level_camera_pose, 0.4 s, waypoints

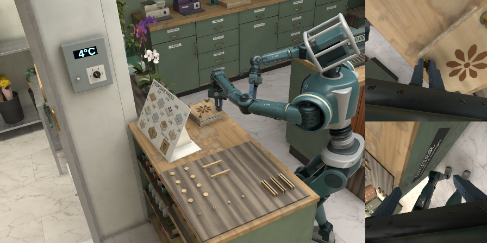R 319 1070 1891, -17 82 -55, 29 57 77, 110. L 116 1103 1843, -1 100 1, -91 -1 41, 12. Base. Camera 2034, -5 54 84, 100 9 0
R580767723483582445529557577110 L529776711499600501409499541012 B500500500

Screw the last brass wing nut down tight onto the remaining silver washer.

R580768723 L529776711500600501423499564000
